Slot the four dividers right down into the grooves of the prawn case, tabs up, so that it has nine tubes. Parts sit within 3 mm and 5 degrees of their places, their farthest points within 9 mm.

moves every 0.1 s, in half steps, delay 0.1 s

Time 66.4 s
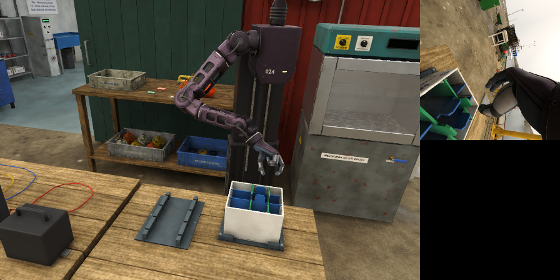C526 R564630472504586449599488489036t512515604i520563606m505563605r492533554l482532549e483586531

hold
Rl500501501
hold
hold
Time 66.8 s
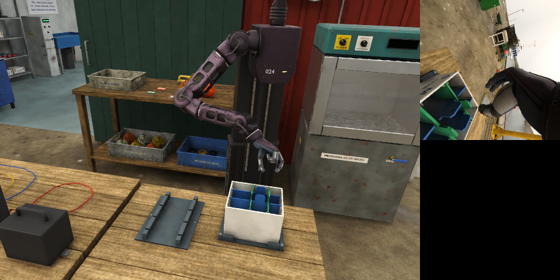C526 R564630473504586449599488489036t512515604i520563606m505563605r492534555l482533550e483586531

hold
hold
hold
hold
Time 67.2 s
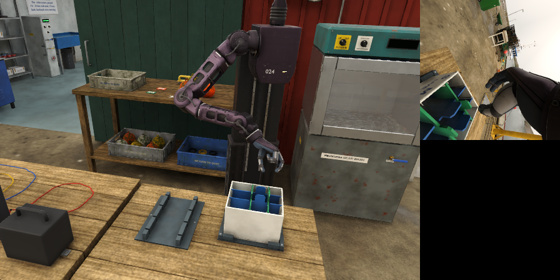C526 R564630473504586449599488489036t512515604i520563606m505563605r492534555l482533550e483586531

hold
hold
hold
hold
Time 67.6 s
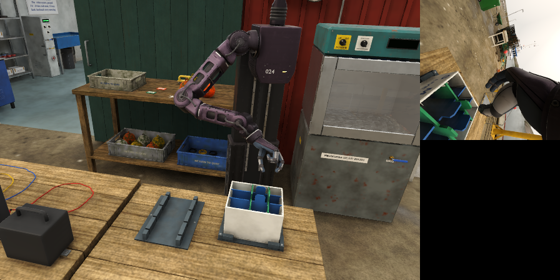C526 R564630473504586449599488489036t512515604i520563606m505563605r492534555l482533550e483586531

done
